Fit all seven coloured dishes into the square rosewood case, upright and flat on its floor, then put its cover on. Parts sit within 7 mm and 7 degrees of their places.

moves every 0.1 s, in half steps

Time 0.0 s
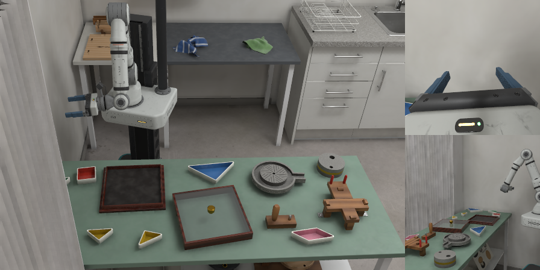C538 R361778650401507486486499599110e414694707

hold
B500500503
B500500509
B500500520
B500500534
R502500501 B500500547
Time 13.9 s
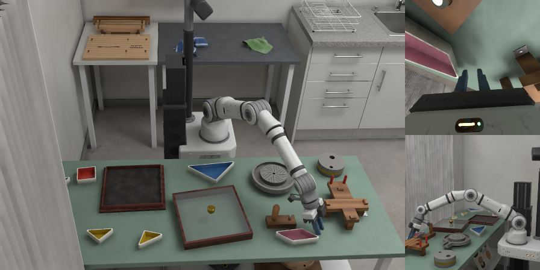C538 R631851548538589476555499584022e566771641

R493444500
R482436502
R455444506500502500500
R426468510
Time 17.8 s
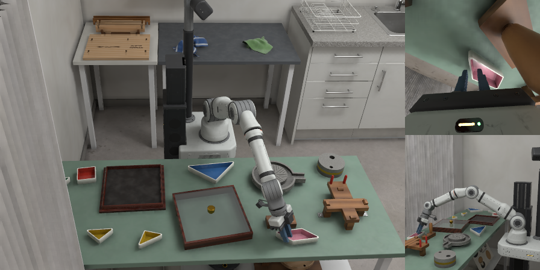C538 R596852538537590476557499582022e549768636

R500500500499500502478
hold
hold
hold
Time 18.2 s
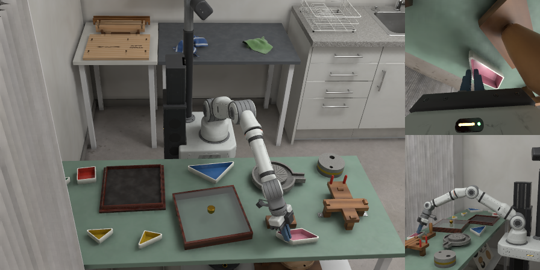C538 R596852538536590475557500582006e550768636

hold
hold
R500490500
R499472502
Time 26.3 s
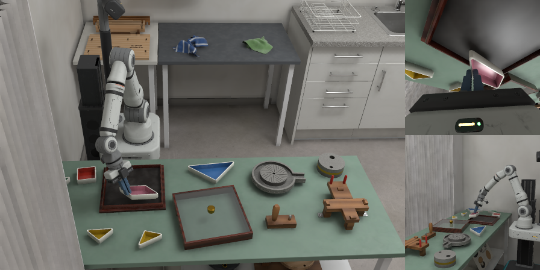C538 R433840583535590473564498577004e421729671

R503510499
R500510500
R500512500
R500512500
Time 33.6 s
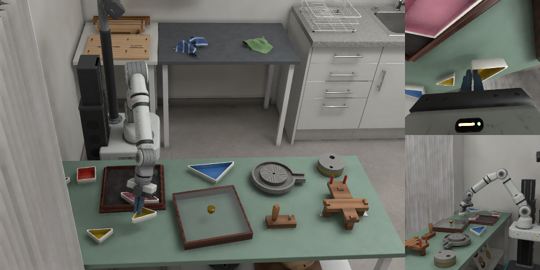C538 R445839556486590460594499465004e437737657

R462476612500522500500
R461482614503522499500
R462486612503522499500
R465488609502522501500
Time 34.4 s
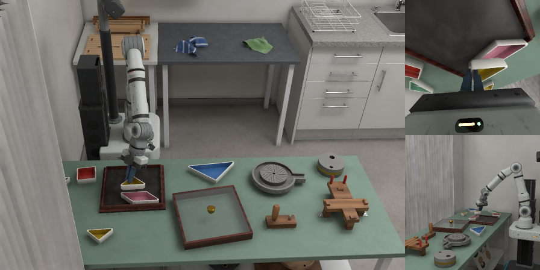C538 R430836599474590466579499439004e431723688

R489528541503508499500
R494524520
R497516505500502500500
R500510500
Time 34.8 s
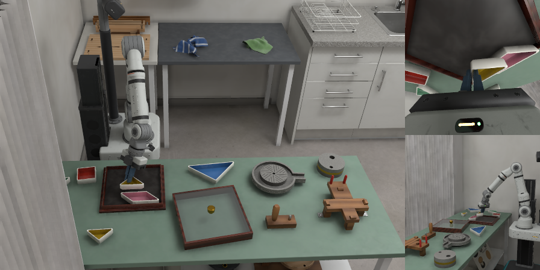C538 R429840603474591467577500437004e431723689

hold
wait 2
R500500500
R500504500
R502510501499500497500
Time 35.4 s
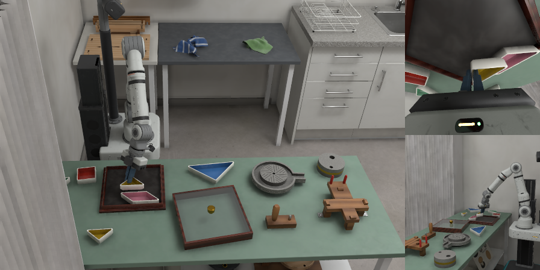C538 R429841603474591467578500437004e431723688

R502512501
R502512501
R500512500
R500512500
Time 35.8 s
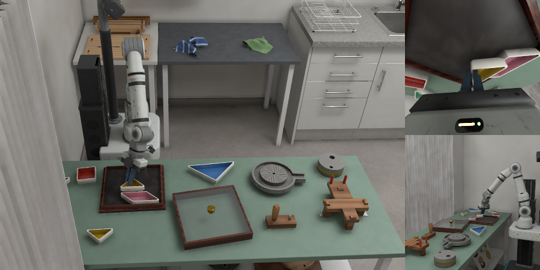C538 R429843603475591467577499437004e431724686

R500510500
R500510500
R501512498
R500512500
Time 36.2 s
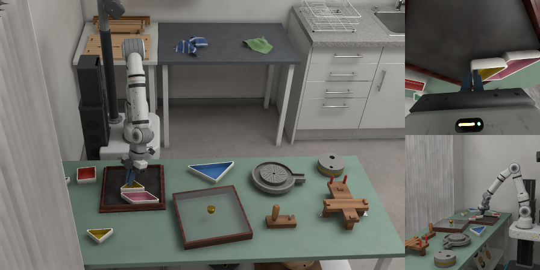C538 R429846603475591467577499437004e432724684

R500512500
R500510500
R500512500
R502512501
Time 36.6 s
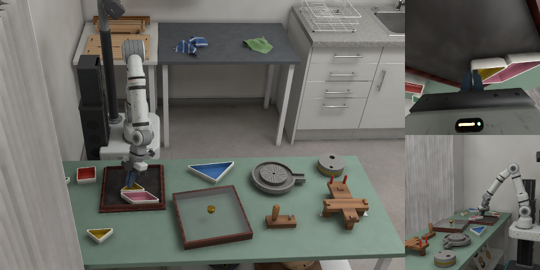C538 R429849603475591467577499437004e432725682

R502512501
R500510500
hold
R500500500
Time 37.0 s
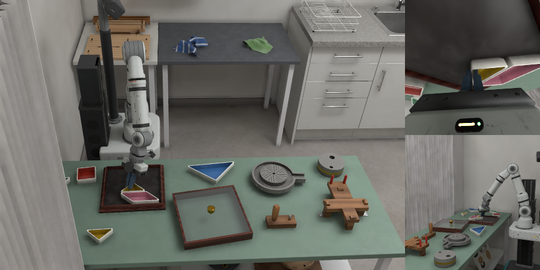C538 R429850603474591466577498437004e432725681

hold
hold
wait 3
R500500500500500500518
hold
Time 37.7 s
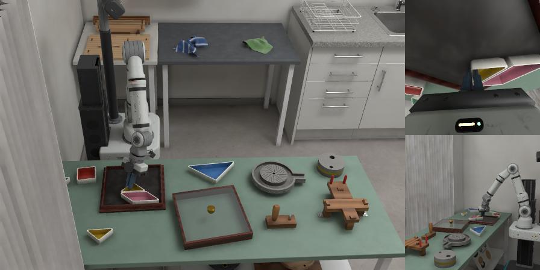C538 R429850603474591467577498437004e432725681

hold
hold
hold
hold
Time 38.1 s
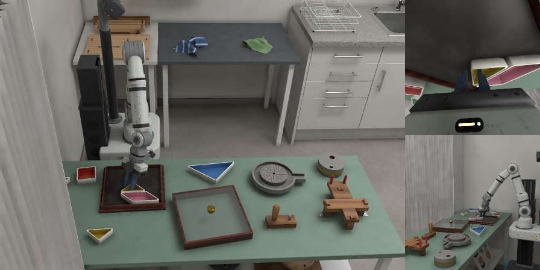C538 R429850603474591467577498437022e432725681

R500492500
R500476500
R490460508500506500500
R464452524501514498500
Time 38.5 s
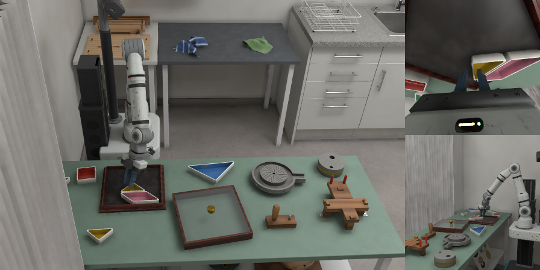C538 R428845604474591467576499435022e432724685

R440456542501524498500
R418468556504532498500
R411482563504538498500
R403492567504542498500
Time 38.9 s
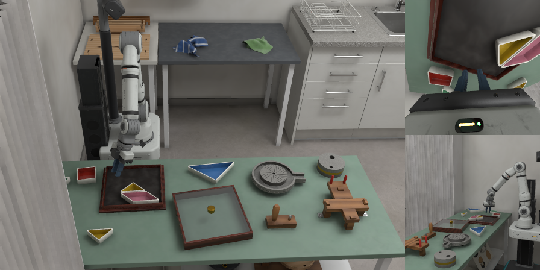C538 R412839615469592475560498420022e427722696

R404498570504542498500
R405500568504540498500
R408504563503538499500
R413508560503536499500
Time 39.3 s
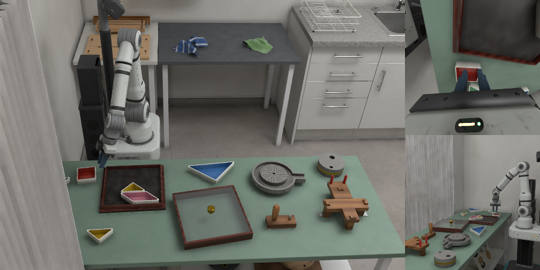C538 R393839628466593486536499407022e425721702

R423512552503532499500
R436514541501524498500
R452516528500518500500
R470518516
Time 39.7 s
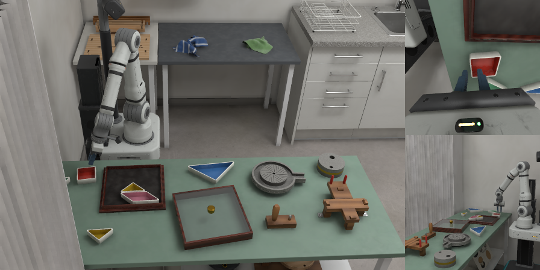C538 R381842635465593492521499402022e423721702

R484516506502504501500
hold
hold
hold
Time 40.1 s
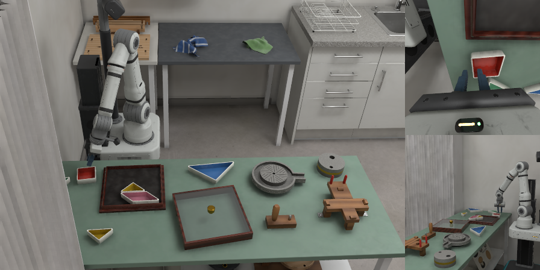C538 R380844635465593493520500402022e422721700

R495512497
R487528494
R483540493
R483540496
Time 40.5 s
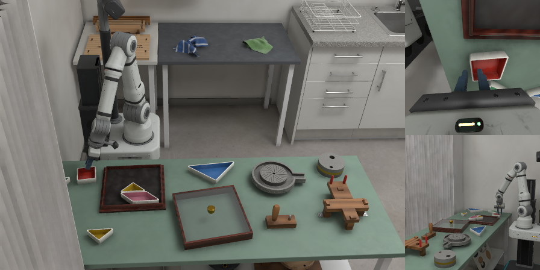C538 R378850634465593493520500402022e420722694

R489532498
R491522499
hold
hold
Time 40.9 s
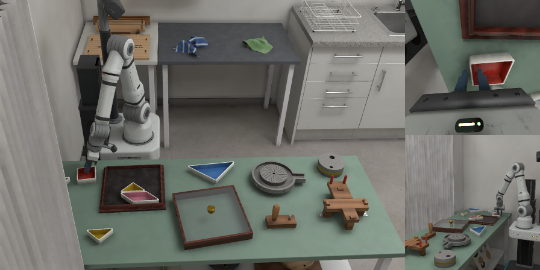C538 R376853634465593493520500402022e417723689

hold
R500500500500500500478
hold
hold
hold
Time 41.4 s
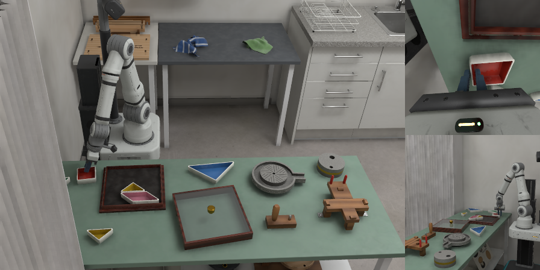C538 R376853634465593493520500402009e417723689

hold
hold
R503498499
R503484499
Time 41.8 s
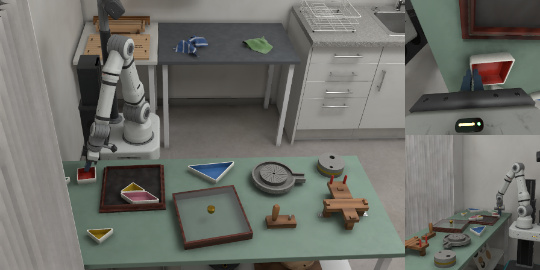C538 R376853634465593493520500402004e417723689

R504464498502498501500
R513440492499492502500
R528428483499484502500
R553434468500470500500
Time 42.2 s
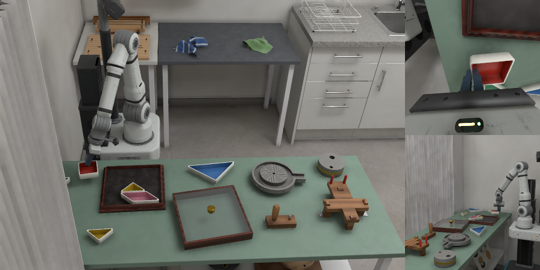C538 R380841632465593490527500404004e422721698

R573450453501458498500
R590472443501450498500
R595488439498446499500
R592500444498448499500
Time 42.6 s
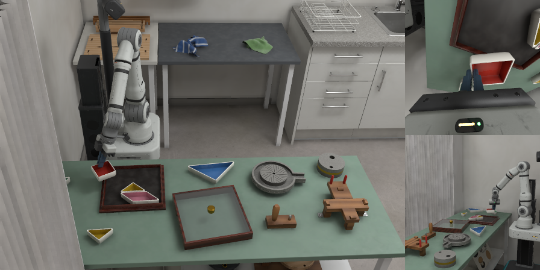C538 R398836621470593479558501419004e425721703

R581506451499452497500
R565512462499462497500
R549518471499472497500
R528520483498484499500
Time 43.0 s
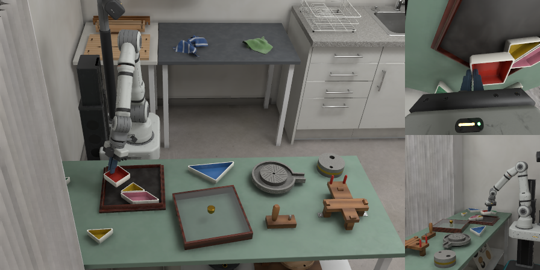C538 R410839614477594473576500435004e426721700

R513518492
R503510499500498500500
R500506500
hold
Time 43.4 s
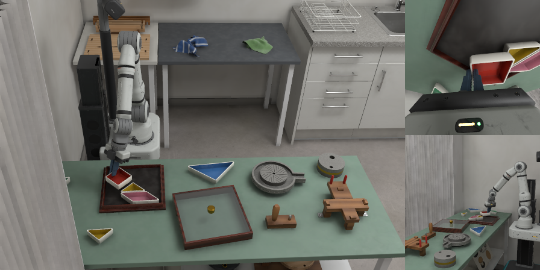C538 R411841614477594473577500436004e426722697

hold
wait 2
R500504500498500499500
R500508500497500498500
R499512502
